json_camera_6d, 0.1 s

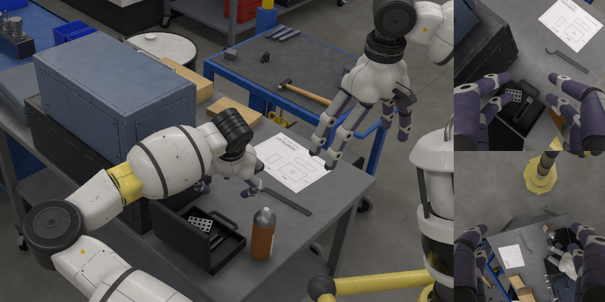R 328 -25 1306, -5 78 63, -86 29 -42, 202, tips 29 -117 235, 29 116 235, -29 116 235, -29 -116 235. L -1 94 1609, -4 43 90, 99 10 -1, 91, tips 29 58 235, 29 -58 234, -29 -58 235, -29 58 234. Camera 1269, 5 -78 -63
{"right": {"position": [0.328, -0.025, 1.306], "rotation": [0.510, 0.558, -0.654, -0.859, 0.289, -0.422], "gripper": 0.202, "thumb": [0.029, -0.117, 0.235], "index": [0.029, 0.116, 0.235], "middle": [-0.029, 0.116, 0.235], "ring": [-0.029, -0.116, 0.235]}, "left": {"position": [-0.001, 0.094, 1.609], "rotation": [0.097, -0.898, 0.429, 0.995, 0.103, -0.010], "gripper": 0.091, "thumb": [0.029, 0.058, 0.235], "index": [0.029, -0.058, 0.234], "middle": [-0.029, -0.058, 0.235], "ring": [-0.029, 0.058, 0.234]}}

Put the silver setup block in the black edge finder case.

{"right": {"position": [0.327, -0.024, 1.307], "rotation": [0.509, 0.560, -0.654, -0.859, 0.288, -0.423], "gripper": 0.202, "thumb": [0.029, -0.117, 0.235], "index": [0.029, 0.116, 0.235], "middle": [-0.029, 0.116, 0.235], "ring": [-0.029, -0.116, 0.235]}, "left": {"position": [0.025, 0.071, 1.600], "rotation": [0.099, -0.898, 0.429, 0.994, 0.105, -0.011], "gripper": 0.108, "thumb": [0.029, 0.067, 0.235], "index": [0.029, -0.067, 0.234], "middle": [-0.029, -0.068, 0.234], "ring": [-0.029, 0.067, 0.234]}}
